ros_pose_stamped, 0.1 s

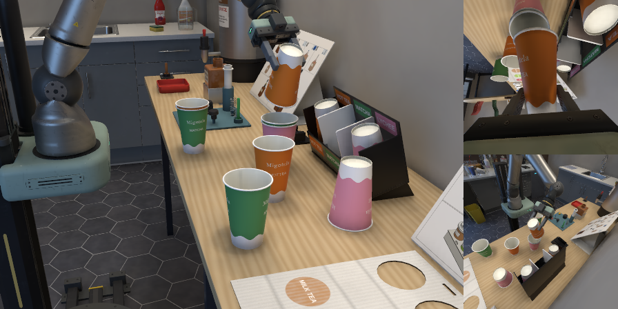R 572 -154 279, 14 -76 -64, 99 16 3, 60. Camera 180 -1163 502, 23 89 -39, 97 -25 0
pose: {position: {x: 0.5725, y: -0.1535, z: 0.2793}, orientation: {x: 0.593, y: 0.684, z: -0.264, w: 0.332}}
gripper: {position: 0.0601}

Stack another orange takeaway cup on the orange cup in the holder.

pose: {position: {x: 0.6107, y: -0.1280, z: 0.2747}, orientation: {x: 0.554, y: 0.636, z: -0.280, w: 0.459}}
gripper: {position: 0.0593}
